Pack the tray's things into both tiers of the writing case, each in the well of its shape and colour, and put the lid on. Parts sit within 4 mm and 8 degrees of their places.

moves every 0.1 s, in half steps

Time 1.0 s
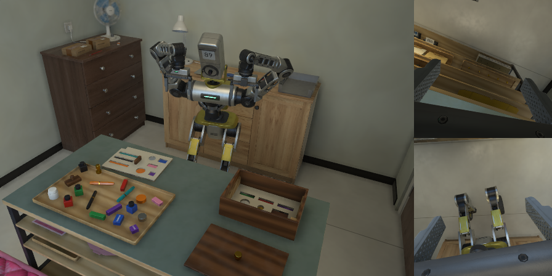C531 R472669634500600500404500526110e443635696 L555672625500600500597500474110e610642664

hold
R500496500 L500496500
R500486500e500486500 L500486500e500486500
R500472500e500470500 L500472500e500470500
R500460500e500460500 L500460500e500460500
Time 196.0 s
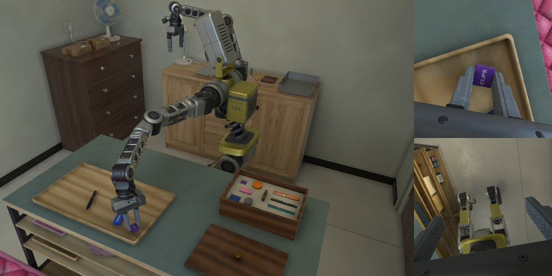C531 R465634707500600500545500589110e532600724 L442729462514597479417500444025e451664544

L515442508
L539432519
L561432533500498500500
L578442542500494500500
L588458545500492498500
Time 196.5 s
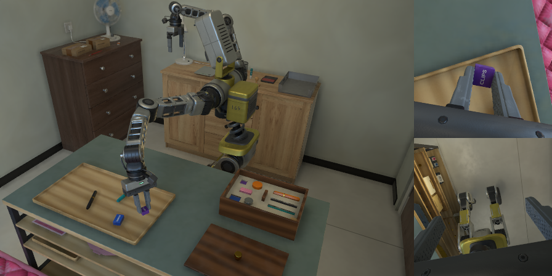C531 R465634707500600500545500589110e532600724 L454712469514597478418499442025e444654553

L597472548502488498500
L599480550502482498500
L599486550502480498500
L599492550502482500500
L599496552500482500500
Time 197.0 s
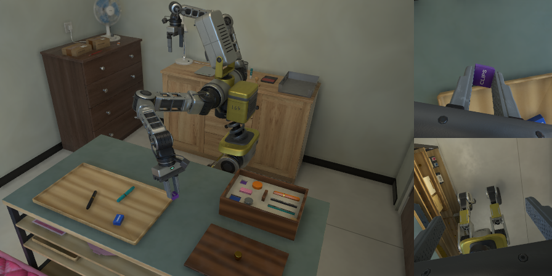C531 R465634707500600500545500589110e532600724 L480707482517597481427499431025e442648559

L599496552500480498500e502502498
L597498552502480498500
L597500550502480500500
L599502550500482500500
L599502552500482498500
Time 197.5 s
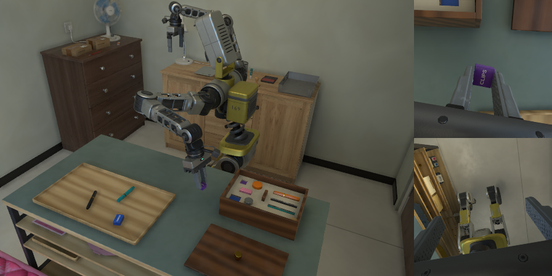C531 R465634707500600500545500589110e532600724 L507706496520597484441499419025e444648555

L597504552502480498500
L597506550502480500500
L597508550500484500500
L597510550500488500500
L595514548500490498500
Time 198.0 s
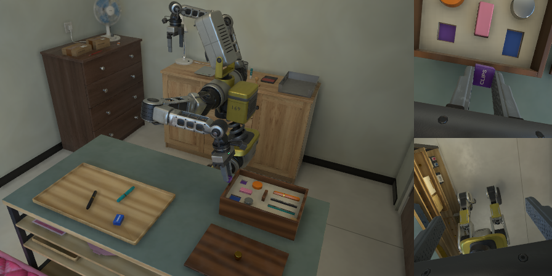C531 R465634707500600500545500589110e532600724 L533708511522597488454500411025e453651543

L588518545
L567524536
L543528523
L519518510
hold
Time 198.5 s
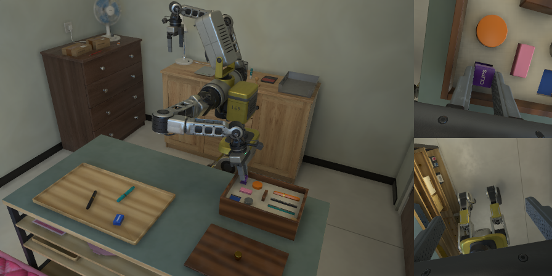C531 R465634707500600500545500589110e532600724 L548713519523597489456500410025e464658534

L500500500
hold
L500502500502500502500
L500508500505498507500
L500516500506498513500
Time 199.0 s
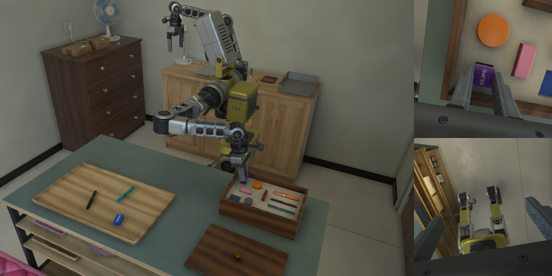C531 R465634707500600500545500589110e532600724 L548714519521597490456501410025e465659533

L500520500503500510500
L500518498
L498510500
hold
L500500500
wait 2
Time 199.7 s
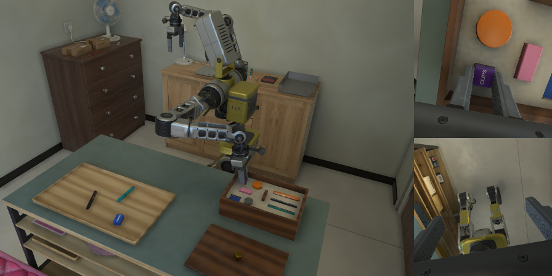C531 R465634707500600500545500589110e532600724 L548718519517598492456500410025e467660532

hold
L500500500500500500510
L500500500500500500509
hold
hold
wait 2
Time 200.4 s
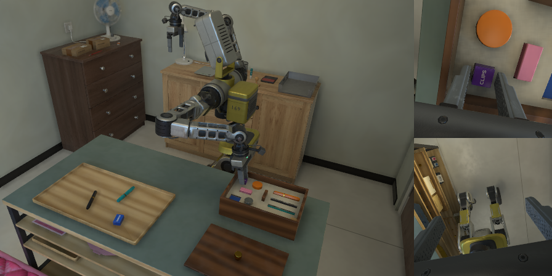C531 R465634707500600500545500589110e532600724 L548718519517598492456500410034e467660532

L500486500
L496472499
L477468493
L454470484500502500500
L424476473500508500500
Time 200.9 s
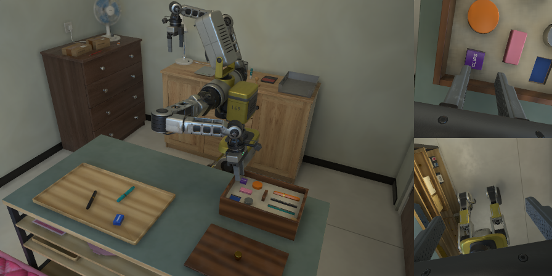C531 R465634707500600500545500589110e532600724 L543712517517598491456500410034e463657535

L405482466500516500500
L398488463502524502500
L399492465502532502503
L403494464500536502500
L405496466500536502500
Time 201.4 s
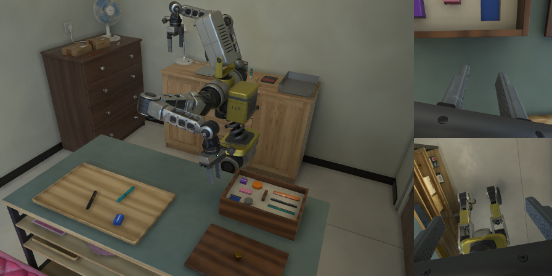C531 R465634707500600500545500589110e532600724 L515708506514598488433500425037e448647551

L405498466500538502500
L405498468502538502500
L405498468502538502500e480498533
L405500466500538502504e483498528
L405500466500538502500
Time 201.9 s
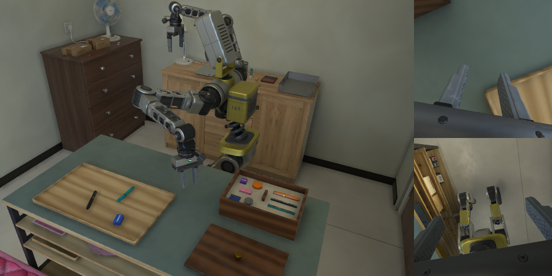C531 R465634707500600500545500589110e532600724 L489708497508599485412500453041e441644561

L405500468502538502500
L405502468502538502500
L407502468500536502500
L405502468500536502500
L405504468502538500500
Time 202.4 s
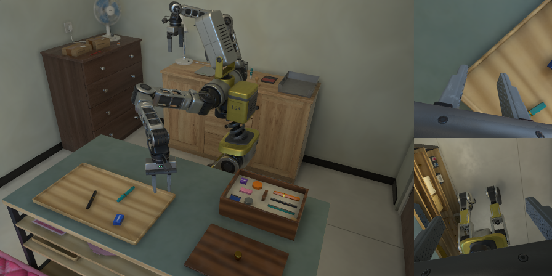C531 R465634707500600500545500589110e532600724 L466708489503599485401500483041e440644564

L405506466502538500500
L403508466500536502500
L401512464500528502500
L399516465500522500500
L401526466500514500500
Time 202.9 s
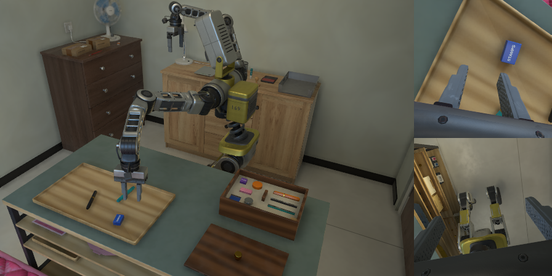C531 R465634707500600500545500589110e532600724 L436712478499599487401501514041e442648558

L407532468
L434538476
L462538485
L485524492
L496508497
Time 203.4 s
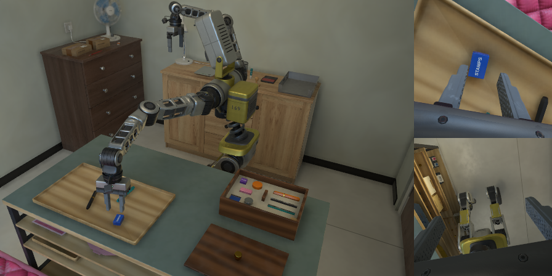C531 R465634707500600500545500589110e532600724 L424720474499599487401501515041e446657550

hold
hold
L506516501
L512534502
L508546501500502500500
L502546500
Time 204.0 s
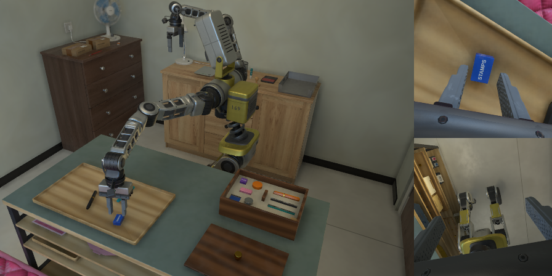C531 R465634707500600500545500589110e532600724 L425726474498599486401500516041e446659550

L502538500
L500526500
L500514500
hold
hold
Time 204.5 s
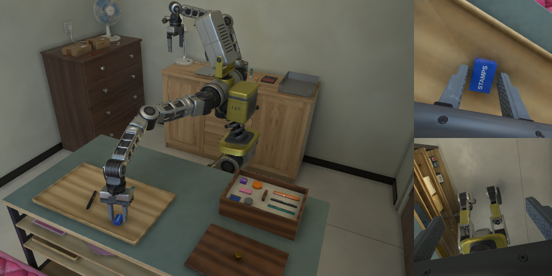C531 R465634707500600500545500589110e532600724 L425732474498599486401500516041e446662549

L500500500500500500476
hold
hold
hold
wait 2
L500486500
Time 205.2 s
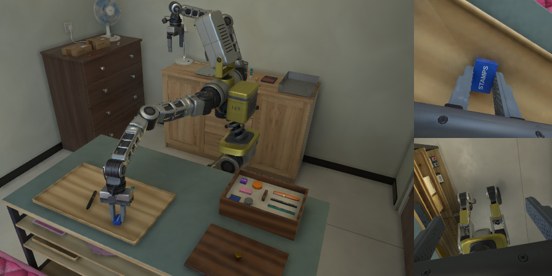C531 R465634707500600500545500589110e532600724 L425732474498599486401500516027e446662549

L502470500
L506452501
L517438504
L541430509500498500500
L570430511500494500500
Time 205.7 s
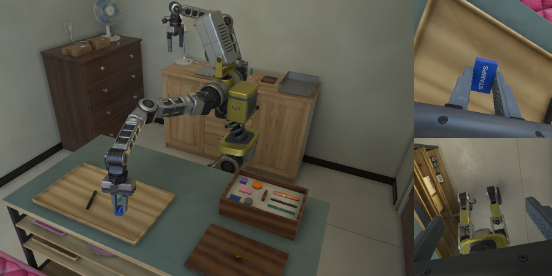C531 R465634707500600500545500589110e532600724 L428721475498599486401500516027e444654553

L591442515500486500500
L599458516500476500500
L595474516502468500500
L589482515502464498500
L584488513500462498500
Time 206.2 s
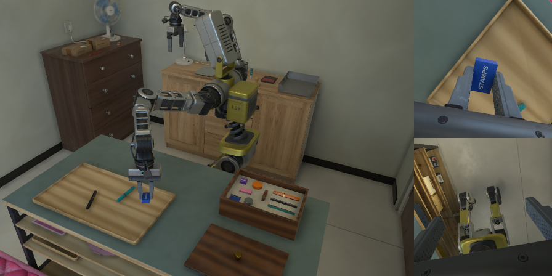C531 R465634707500600500545500589110e532600724 L455708479501599486400499492027e443646558

L584492513500462498500
L584494513500462500500
L584496513500462500500
L584498513500462500500
L586500513502464500500
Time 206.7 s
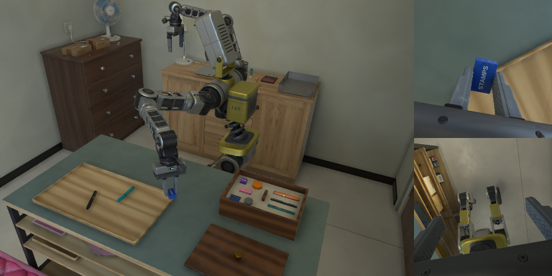C531 R465634707500600500545500589110e532600724 L477706483505599487409499458027e444646556

L586500513502464500500
L584500513500462498500
L583500516500462498500
L585500515500462500500
L584502513500462500500
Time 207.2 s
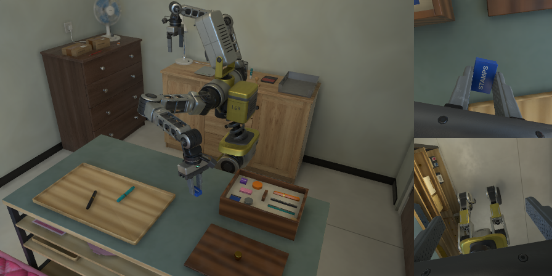C531 R465634707500600500545500589110e532600724 L500706487509599490429500429027e449648548

L586502513500462500500
L593504516500464500500
L599506518500468500500
L601514517500476498500
L597522516500486498500
